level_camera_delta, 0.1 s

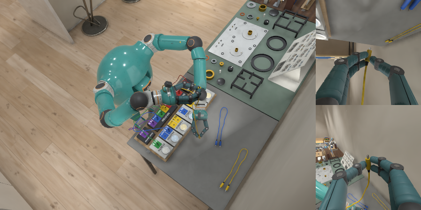R 45 826 506, 97 11 20, 21 -13 -97, 6, tips 0 -12 145, 12 11 146, -12 12 146. L 64 1334 513, -9 54 -83, 98 -9 -17, 3, tips 0 11 145, 12 -8 146, -12 -10 147. Base. Camera 1475, -12 87 48, 99 13 0

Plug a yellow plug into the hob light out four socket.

R488553495465493498494t500517492i500486494m500488494 L512453515494507486497t500484492i500510495m500515493 B500500500
